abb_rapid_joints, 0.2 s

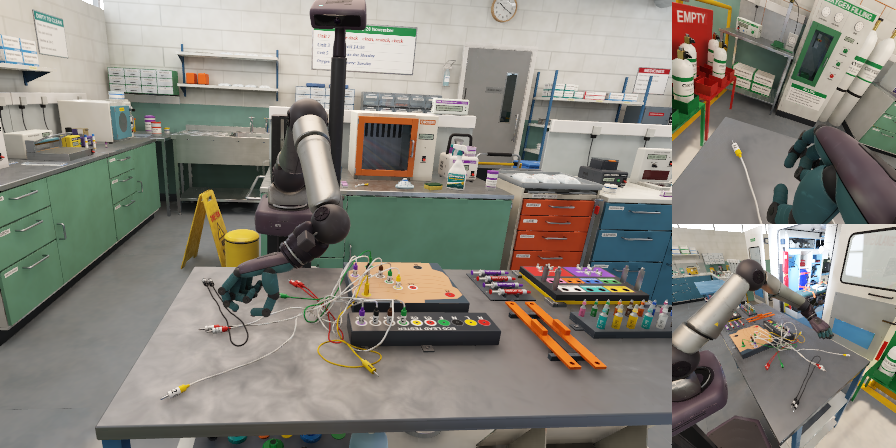R joints -10 56 -1 64 126 -71 -42, 703 -60 107, 28 -23 -93, -17 -97 19, 11, tips 18 29 107, 17 66 108, 6 43 74, -10 40 66, -22 39 59. Torso joints 700. Base. Camera 1384 43 506, -95 9 -30, 7 100 5
MoveAbsJ [-9.8,56.1,-0.8,63.8,126.0,-71.4,-41.9], vmax, fine, tool0;
g_MoveTo 11.0;
Set_thumb [17.7,28.6,106.5];
Set_index [17.4,65.7,107.9];
Set_middle [6.5,43.4,73.9];
Set_ring [-9.7,40.3,65.7];
Set_little [-21.5,39.4,59.3];
Set_torso [699.8];
Set_base [0.0,0.0,0.0];

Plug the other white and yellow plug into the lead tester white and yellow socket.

MoveAbsJ [-5.6,63.3,-2.7,55.4,127.9,-68.5,-32.6], vmax, fine, tool0;
g_MoveTo 11.3;
Set_thumb [17.0,27.9,106.8];
Set_index [17.2,65.5,107.8];
Set_middle [6.5,43.5,74.1];
Set_ring [-9.8,39.6,65.3];
Set_little [-21.2,39.4,58.6];
Set_base [0.0,-0.1,0.0];
